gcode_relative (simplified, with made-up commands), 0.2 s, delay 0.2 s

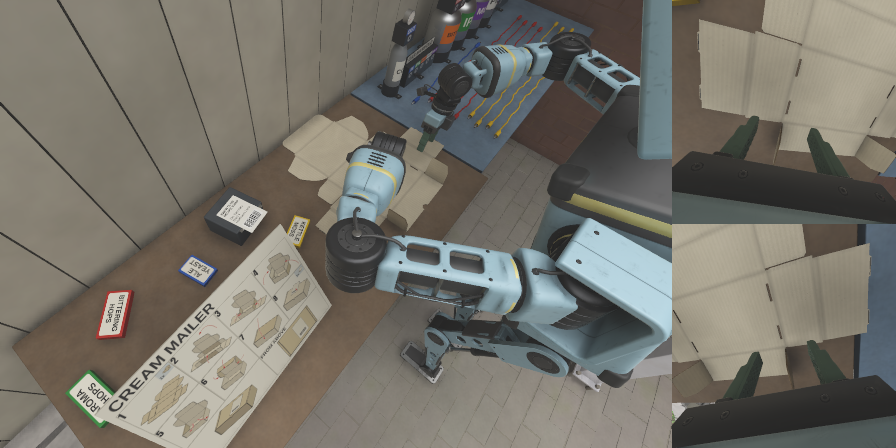R 495 -139 104, -2 15 -99, 11 -98 -15, 63. L 463 137 106, 1 -14 -99, 11 -98 14, 68. Base. Camera 206 652 858, 31 -41 -86, -71 -70 7

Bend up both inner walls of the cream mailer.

T1 G91 G1 X13.9 Y-35.0 Z-32.0 A-1.0 B0.1 C0.1 S110.0
T2 G91 G1 X5.6 Y38.3 Z-31.9 A1.1 B-0.2 C-0.5 S110.0
